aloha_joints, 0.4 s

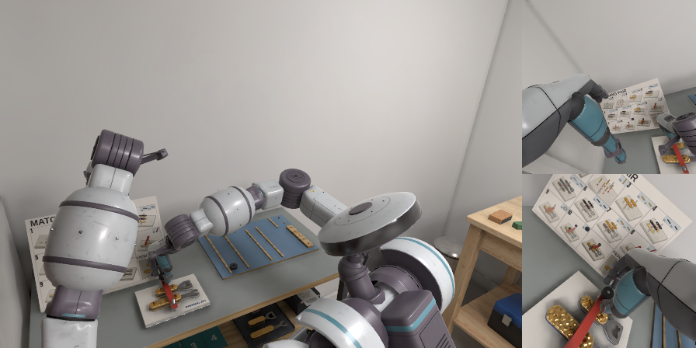R joints 140 5 -95 93 66 -86 91, 746 234 74, 0 -1 -100, 100 -2 0, 36, tips 21 29 153, 34 86 155, 9 86 154. L joints 145 68 -55 106 82 -96 38, 659 397 449, 24 -8 -97, -97 -4 -24, 119, tips 22 14 152, 30 -130 154, 6 -130 154. Torso joints 271. Base. Camera -163 690 884, 64 -65 -40, -70 -71 3
[2.526, 1.188, -0.954, 1.848, 1.431, -1.675, 0.667, 1.00, 0.022, 0.014, 0.152, 0.030, -0.130, 0.154, 0.006, -0.130, 0.154, 2.440, 0.088, -1.665, 1.620, 1.148, -1.496, 1.584, 0.30, 0.021, 0.029, 0.153, 0.034, 0.086, 0.155, 0.009, 0.086, 0.154, 0.271, 0.000, 0.000, 0.000]

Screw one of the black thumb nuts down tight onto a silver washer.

[2.523, 1.190, -0.955, 1.850, 1.430, -1.672, 0.667, 1.00, 0.022, 0.014, 0.152, 0.030, -0.130, 0.154, 0.006, -0.130, 0.154, 2.363, 0.235, -1.598, 1.650, 1.273, -1.080, 0.793, 0.30, 0.022, 0.030, 0.153, 0.034, 0.085, 0.155, 0.009, 0.086, 0.154, 0.273, 0.000, 0.000, 0.000]
